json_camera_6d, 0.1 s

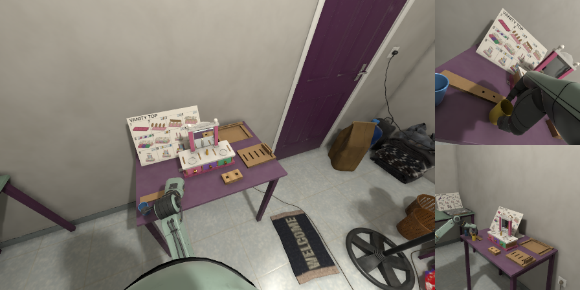R -209 248 824, -2 58 81, -10 -81 58, 23, tips 19 26 148, 20 83 150, 9 52 82, -13 48 73. Base. Head -23 43. Camera 805, 0 -73 -69
{"arm": {"position": [-0.209, 0.248, 0.824], "rotation": [-0.995, 0.068, -0.071, -0.097, -0.812, 0.575], "gripper": 0.023, "thumb": [0.019, 0.026, 0.148], "index": [0.020, 0.083, 0.150], "middle": [0.009, 0.052, 0.082], "ring": [-0.013, 0.048, 0.073]}, "base": [0.000, 0.000, 0.000], "head": [-0.409, 0.759]}

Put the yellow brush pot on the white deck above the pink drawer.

{"arm": {"position": [-0.209, 0.229, 0.809], "rotation": [-0.995, 0.068, -0.072, -0.097, -0.813, 0.574], "gripper": 0.008, "thumb": [0.020, 0.037, 0.146], "index": [0.021, 0.074, 0.148], "middle": [0.009, 0.052, 0.079], "ring": [-0.013, 0.050, 0.071]}, "base": [0.000, 0.000, 0.000], "head": [-0.409, 0.761]}
